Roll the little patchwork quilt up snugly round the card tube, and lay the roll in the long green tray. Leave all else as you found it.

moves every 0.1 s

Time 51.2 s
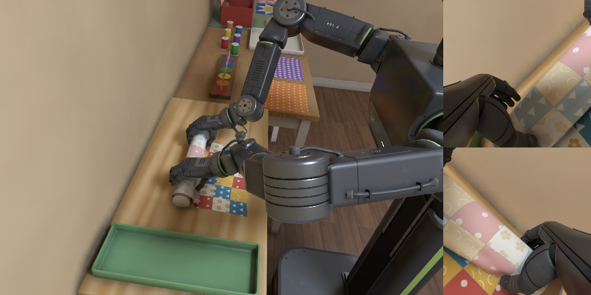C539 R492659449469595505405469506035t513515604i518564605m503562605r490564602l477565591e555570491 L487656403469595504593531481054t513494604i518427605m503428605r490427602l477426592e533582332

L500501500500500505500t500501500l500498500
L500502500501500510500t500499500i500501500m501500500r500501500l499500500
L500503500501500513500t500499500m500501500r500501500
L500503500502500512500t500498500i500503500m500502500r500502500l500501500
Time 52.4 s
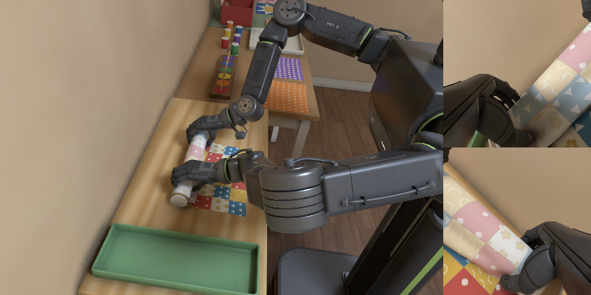C539 R492659449469595505405469506035t513516604i517564605m503562605r490563602l477565591e555570490 L486657403453588506586547482043t513489604i518433605m503433605r490435603l477436591e533588332

R505504498e494493485 L505505499r500502499
R504505497501500499500e495497488 L505506499
R503504498 L504506499
Lr500502500
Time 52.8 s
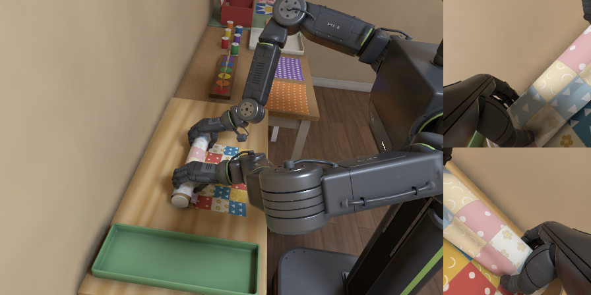C539 R493661448470595505405470506035t513515604i517564605m503562605r490563602l477564591e553568486 L487658403453588506586548482044t512488604i517432605m503431605r489433602l477437591e533589332

R501500499500500500500 Lr500502500
Lr500502500
hold
R501498499
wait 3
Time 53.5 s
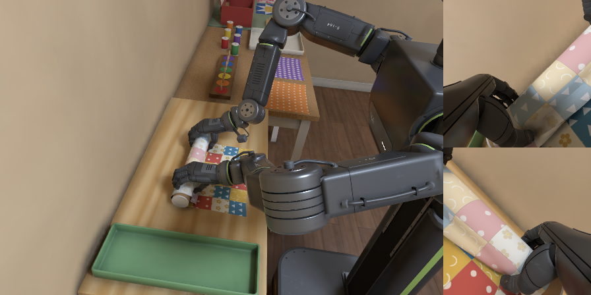C539 R494661448470595505405470506035t513516604i517564605m503562605r490563602l477564591e553568486 L487659402453588506586548482044t512487604i517431605m503431605r489432602l477437591e533589332

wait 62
Rt501512498i500492499 L501501500
Rt501508499i500495500m500499500r499500500l499500500 L502499500
Rt500498500i500503500m500506500r499506500l499506501
Rt500492500i500507500m500509500r500509500l500508501
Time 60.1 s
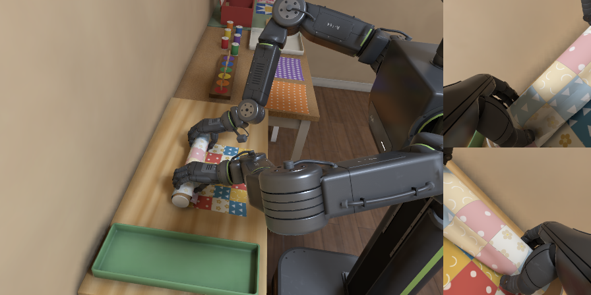C539 R494661448470595505405470506037t513515604i517565606m503564605r489565602l477566592e553568486 L487659402453588506586547482044t512487604i517431605m503431605r489432602l477437591e533589332

Rt500491500i500508500m500509500r500508500
Rt500491500l501504499
Rt500496500i500502500m500502500l500502499
R501500501500500499500i500501500m500501500r500502500l500503499
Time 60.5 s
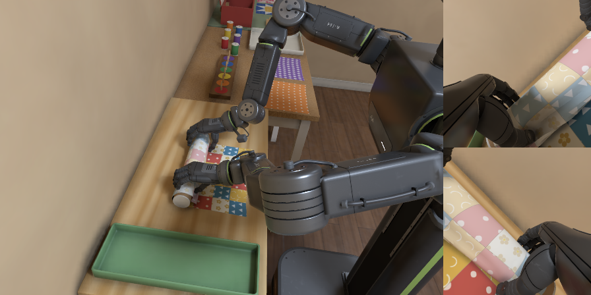C539 R494661448470595505405470506055t513505605i518573606m503572605r489572602l477573592e553568486 L488659402453588506586547482044t513488604i517432605m503432605r489433602l477437591e533589332

R501499502499500494500m500501500l500501500e502498504
R500496502498500486500e504492505
R499495502497500476500e504485501
R498494501496500469500l500501500e501481491 L502499499
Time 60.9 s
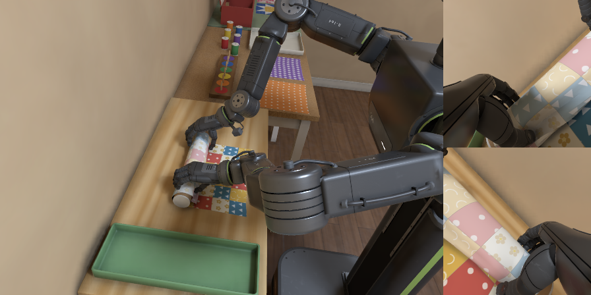C539 R494660449489599503401489507055t513505605i518573606m503573605r489574602l477574592e555565487 L488659403453588506586547482044t513488604i517432605m503432605r489433602l477437591e533589332

R496494500495500466500e497485484 L502498499
R495494498494500466500e495501489 L502499499r500502500
R494495497494500468500t500504500i500497500m500496500r500496500l500495500e494523499 L502499500
R496498497494499471500t500509500i500491500m500490500r500490500l500490500e493537503
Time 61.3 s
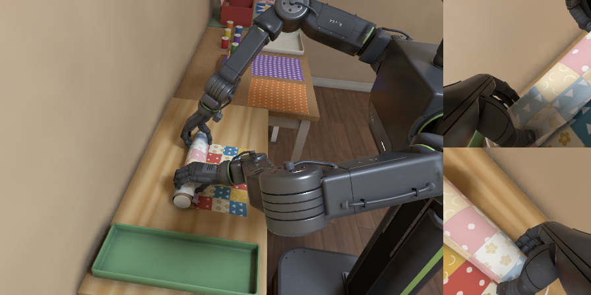C539 R493659449529596498404529507052t513507605i518572606m503571605r489572602l478572592e553564484 L488659402453588506586547482044t513488604i517432605m503432605r489433602l477437591e533589332

R499500498495499475500t500512500i500489500m500488500r500488500l499489500e495538502 Lt500488498i500508499m500504500
Rt500502500i500499500m500499500r500495500l499496500 Lt500493499i500505499m500502500r500499500l500497501
R503500500498499493500t500508499i500498499m501499499r500498500l500498500 Lt500501500i500499500m500499500r500497500l500493501
Rt501513498i500495499m501498499r500499500 Lt500504500i501497500m500497500r500495500l500492500
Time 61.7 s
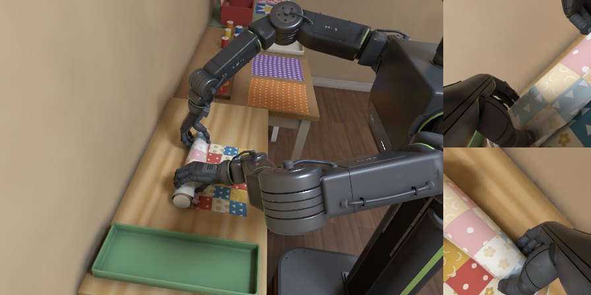C539 R493659448545589494411545505045t513510605i517569605m503567605r489565602l477565592e552574485 L488658402453588506586547482045t512489604i517431605m503432605r489432602l477431592e533589332

R502500500t501514498l500499500 Lt500505500i501497500m500497500l500494499
Rm500496499 Lt500504500
Ri500493499r500497500l500499500 Li500499500
hold
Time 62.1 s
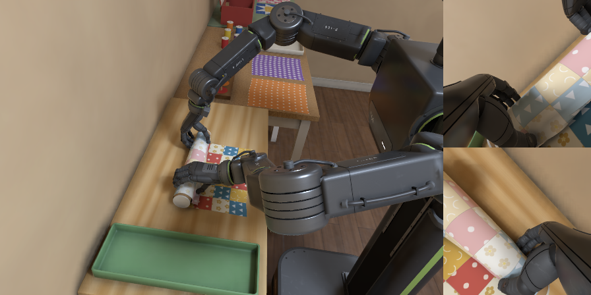C539 R493659448545589494411546504045t513510604i518569605m503567605r489564602l477564592e552574485 L488658402453588507586547482051t512493604i518429605m503429605r489429602l477427591e533589332

R501499500501500502500 L501499499499500497500t500502500i500498500m500498500r500498500l500498500
R502499500502501509500i500493500e504498509 L499499499498500488500e498487500
R504498500503501518500e510495519 L498499499496500477500
R506498500504500528500e514500528 L496499500495500465500
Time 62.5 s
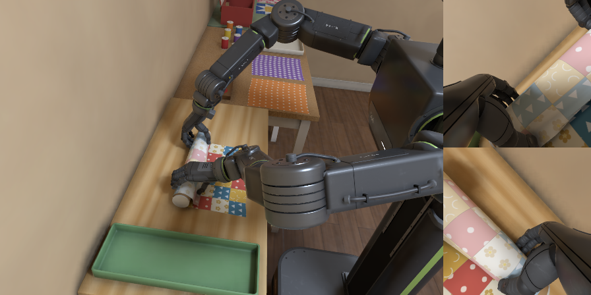C539 R493659449533594497406533507045t513510604i518568605m503567605r489564603l477564592e553573488 L488659402469595503593531480055t512494604i518427605m503427605r489427602l477425591e533585332

R508498500504499534500e517510533 L495498500494499457500
R508498498504499538500e517522532 L493498501494499453500
R507499497503500538500 L493497503495499453500t500495500i500505500m500504500r500504500l500505500
R506499497503500534500t500514498 L493497504496500459500t500490500i500510500m500509500r500509500l500510500
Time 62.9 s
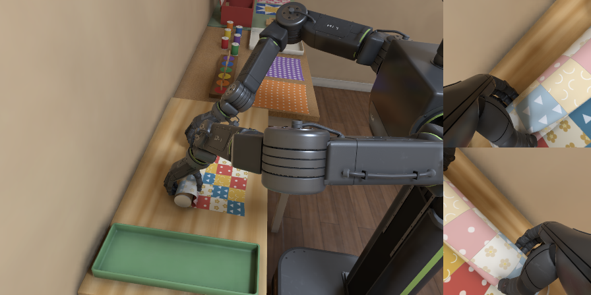C539 R494658449490599503401490506045t513510604i518568605m503567605r489564603l477564592e559578499 L487659402523597495595476482050t512492604i518430605m503429605r489429602l477428592e531576339

R505500497502500527500 L496498504498500468500t500497500i500502500m501500500r500506500l500505500
R503500498501500517500t500509500i500496500m500499500r500501500l500503500 L500499502499501480500t501493500i500503500m500501500r500506500l500504500
Rt500501500i500501500m500503500r500505500l500507500 Lt501488499i499506500m500502500r500504500l500502500
Rt500497500i500503500m500504500r500507499l500509500 Lt501487499
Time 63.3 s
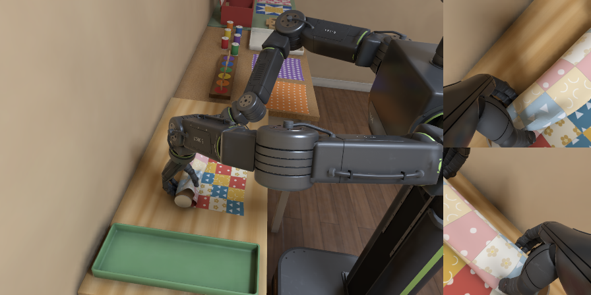C539 R494658448471596504404471506045t512511604i518569606m503568605r489567603l477568592e562584502 L487659403545589494587455481044t513489605i518432605m503432605r489434603l477434592e531580345

Rt500496500i500503500m500504500 Lt501487498i500507499m500503499l500502500
Li500508499m500503499
Lr501504499
hold
R501499500500500497500t500498500i500502500m500502500r500502500 L502499499500500503500
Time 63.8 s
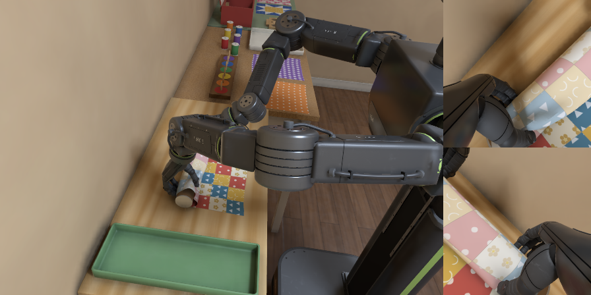C539 R494658448471596504405471506051t512507605i518571606m503571605r489572602l477573592e562584502 L487659403545589494587455481044t513489604i518432605m503432605r489435603l477436592e531580345

R500499500499500490500 L502499499501500512500m500503500
R499499500498500482500 L504498499503500523500
R498500500497500472500 L506497498505500535500l500501500
R496499501496500466500 L510499498506501542500t500486498e504497475
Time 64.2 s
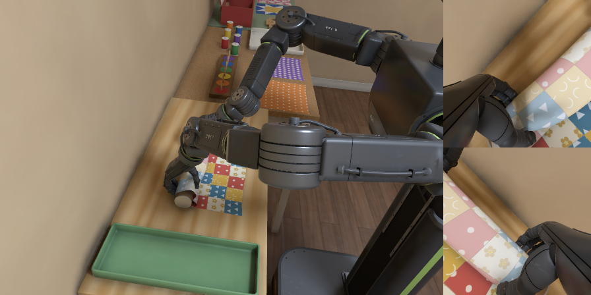C539 R494659449490599502401490507055t512506605i518573606m503573605r489573602l477573592e560579500 L486659402522597495595477481044t513489604i518433605m503433605r490435602l477436592e531575340

R494498500495500463500 L511499500507501546500e504519473
R493497499494500463500t500504500i500497500m500496500r500495500l500496500 L510499502508501547500m500503499
R494498497494500467500t500510500i500492500m500491500r500490500l500491500 L508499503508501542500
R496499497495500474500t500512500i500489500m500488500r500489500l500496500 L506499503507501533500
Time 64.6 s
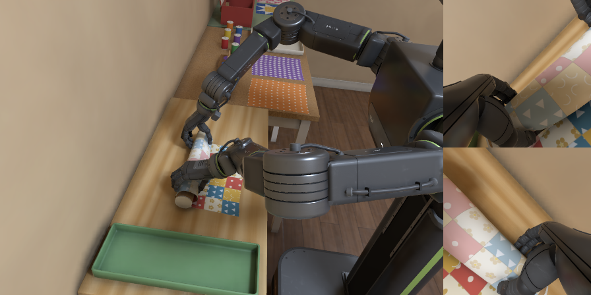C539 R493659449528596497404528507052t512507605i518572606m503571605r489571602l477570592e555576491 L488659402475597501595524480044t513489604i518433605m503433605r490435602l477437592e532583333

R500499498497500485500t500502500i500500499m500499500r500496500l499498500 L505499501504500520500t500491499i500504500m500501500r500501500l500497500
R502499498t501507499i500498499m500499499r500498500l500499500 Lt500499500i500499500m500498500r500496500l500495500
Rt501513498i500497499m500499499 Lt500503500i500496500m500496500r500494500l500493500
Rt501514498i500494500m500497499l500498500 Lt500504500r500494500
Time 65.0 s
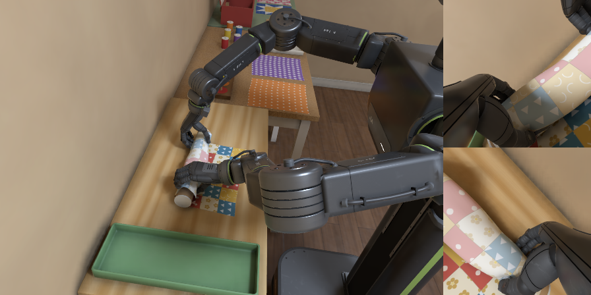C539 R493659448545589494411545505045t512510605i518568605m503567605r489565602l477566592e553579488 L488658402454589506587546481045t512489604i518432605m503432605r490433602l477433592e533588332

R501500500m500496500r501497500 L500500500i500497500
Rr501498500 Lt500502500i500499500r500499500l500498500e499497504
Rt501514499l500499500 Ll500498500
R502500500500500502500 L500499499500500497500t500502500i500498500m500498500r500498500
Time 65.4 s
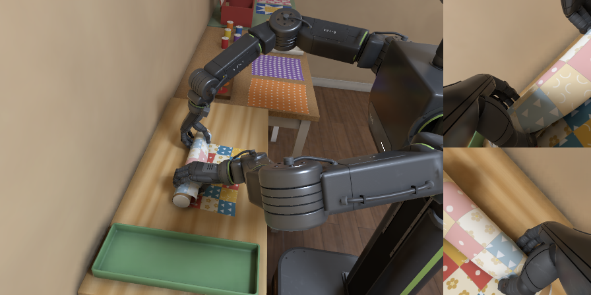C539 R493659448545589494411546505045t513510604i518568605m503567605r490565602l477565592e553579488 L488658402454588506586547481052t512493604i518429605m503429605r490428602l477428592e533587333

R503499500501500509500 L499499499499500489500
R504498500503500518500 L498499499497500478500
R506498500504500528500i500493499e511489520 L497499499495500466500
R507497500505500534500e515498526 L496498500494499457500
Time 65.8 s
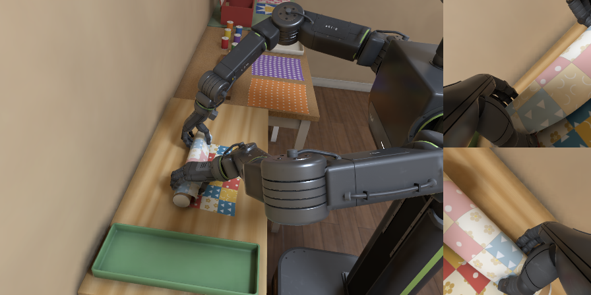C539 R493659449528596498404528507045t513510605i518568605m503568605r490566602l477564592e555575492 L488659402475597502595525480055t512495604i518426605m503427605r490426602l477427592e532582333

R508498499504499538500 L494497501494499452500
R508498498504499538500t501515498 L492497503495499453500t500495500i500504500m500504500r500503500l500504500
R506499497503499534500 L493497505496500459500t500489500i500510500m500509500r500509500l500505500
R505498497502500527500 L496498504498501468500t500488500i500512500m500512500r500512500l500505500
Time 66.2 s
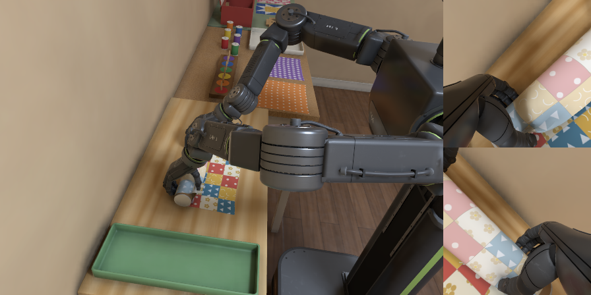C539 R494659449485599503401485506045t513510605i518568605m503567605r490565602l477564592e560580500 L486659402529596495594471482047t512490604i518431605m503431605r490430602l477431592e531576341

R503499497501500516500l500499500 L500499502499501480500t500496500i500502500m500501500r500506500
Lt501490499i500503500m501501500r500503500l500503500
Rm500495499 L503499500t501485498i500505499m501501499
hold
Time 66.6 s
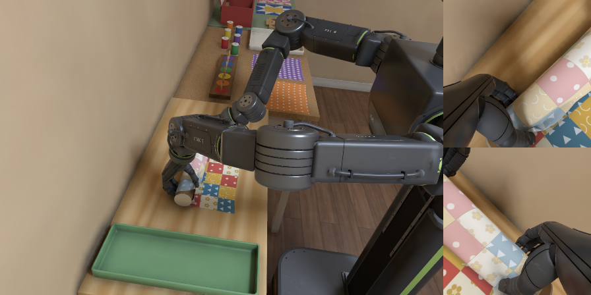C539 R494658448472596504404472506045t512511605i518568605m503567605r490566602l477563592e562584502 L487659402545589494587455481044t512489605i518432605m503433605r489434603l477435592e531580345

Lr500503499l500501500
Lt501486498r500504499
Lm500503500
hold
hold
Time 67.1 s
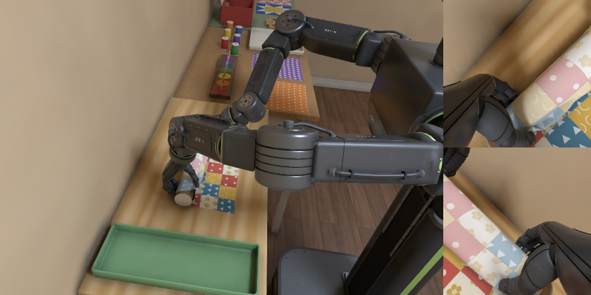C539 R494658448472596504404472506045t512511605i518568605m503567605r490566602l477563592e562584502 L487659403545589494587455481044t512489604i517432605m503433605r489434602l477436592e531580345

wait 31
Rt501512498i500494500m500496499r500499500l500501500
Rt501506499i500498500m500500499r500502500l500505500
Rt501499500i500502500m500503500r500505500l500506500
Rt501497500i500503500m500503500r500506500l500508500
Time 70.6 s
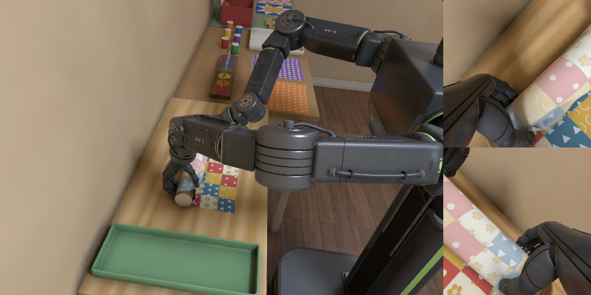C539 R494658448472596504404471506045t512511604i518569605m503568605r490567602l477566592e562584502 L487659403545589494587455481044t512489604i517432605m503433605r489434602l477436592e531580345

Rt500496500m500503500
Rt500497500r500502500
Rt500499500l500501500
hold
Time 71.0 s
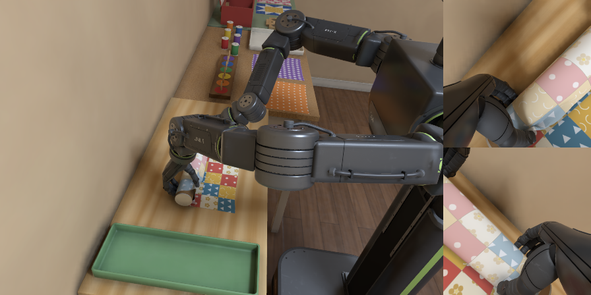C539 R494658448472596504404471506052t513507605i518571605m503571605r490572602l477573592e561584502 L487659403545589494587455481044t513489604i517432605m503433605r489434602l477436592e531580345

R501499500499500495500t500498500i500502500m500502500r500502500l500501500 L501499499501500506500
R500499500498500488500l500502500 L503498499502500516500
R499499501497500478500 L505498498503500528500e503486480
R497499501497500469500 L508497498505500538500e504492475
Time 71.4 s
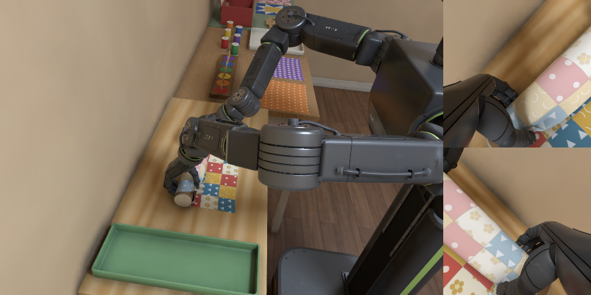C539 R494659449489599502401489506055t513506605i518573605m503573605r490573602l477575592e561581500 L486659402524597495595475481044t513489604i518432605m503433605r489434602l477436592e531576341

R495498501496500464500e486482478 L510498499507501545500l500501500
R493498499495501462500t500501500i500499500m501499500e485497476 L510498501508501548500
R494498498494500464500t500506500i500494500m501494500r500494500l500494500 L510498503508501545500
R496500498494500469500t500512500i500488500m500488500r500489500l500489500 L508498503507501539500
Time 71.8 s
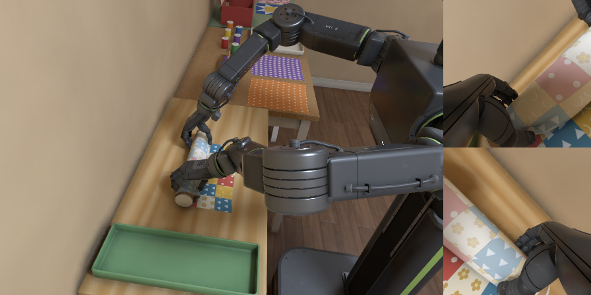C539 R493659449532595497406532507049t513508605i518570605m504570605r490571602l477571592e556577493 L488659402471596503594529480044t513489604i518432605m503433605r489434602l477436592e532580334

R499500498496499479500t500502500i500499500m500499500r500494500l500495500 L506499502506501528500t501488499i500506500r500503500l500499500
R501500498498499489500t500507500i500497500m500499500r500495500l499496500 L504500501t500495500i500502500m500499500r500499500l500496500
Rt501512498i500495499m500499499 Lt500501500i500498500m500497500r500496500l500494500
R502499500500500499500t501514498 Lt500503500i500497500m500496500r500495500l500492500
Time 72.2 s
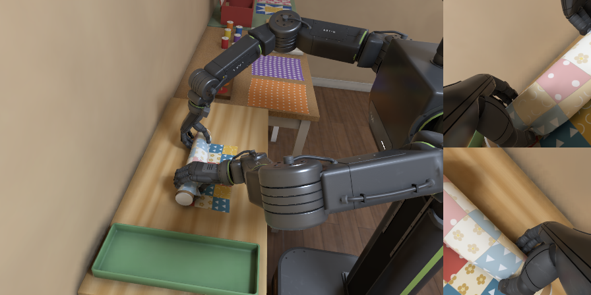C539 R493659448545589495411546505045t513510605i518568605m503568605r490566603l477565592e553581488 L488658402454588507586547481046t512489605i518431605m503431605r489432602l477432592e533587333

Ri499493499m500497499 Lt501504500i500497500r500495500
Rm500497500r500496499l500499500 Lr500498500
hold
Ll500499500
